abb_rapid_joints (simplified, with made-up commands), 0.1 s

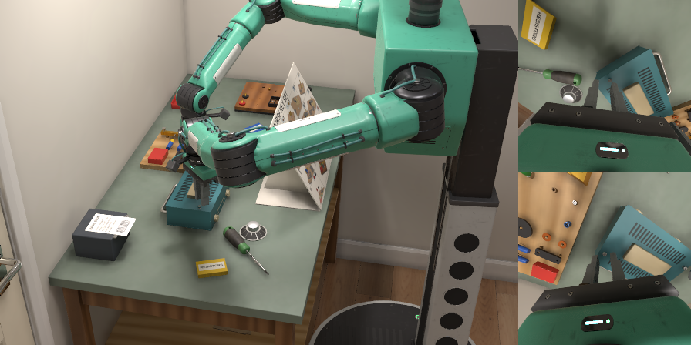R joints 91 22 -121 81 96 -60 25, 640 -121 100, 0 0 -100, -55 84 0, 22. L joints 81 22 -106 89 81 -71 -71, 591 67 105, 0 0 -100, 64 -77 0, 22. Torso joints 764. Base. Camera 278 1639 1245, 8 -83 -55, -100 -10 0
T_ROB_R: MoveAbsJ [90.5,21.6,-121.2,81.3,95.5,-59.6,25.0], v10, fine, tool0;
T_ROB_R: g_MoveTo 21.6;
T_ROB_L: MoveAbsJ [81.0,22.4,-105.5,88.6,81.4,-71.1,-71.2], v10, fine, tool0;
T_ROB_L: g_MoveTo 22.2;
Set_torso [764.0];
Set_base [0.0,0.0,0.0];

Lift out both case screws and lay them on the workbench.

T_ROB_R: MoveAbsJ [90.6,21.6,-121.2,81.4,95.5,-59.6,25.0], v10, fine, tool0;
T_ROB_L: MoveAbsJ [81.2,21.1,-106.0,86.4,82.5,-70.3,-78.7], v100, fine, tool0;
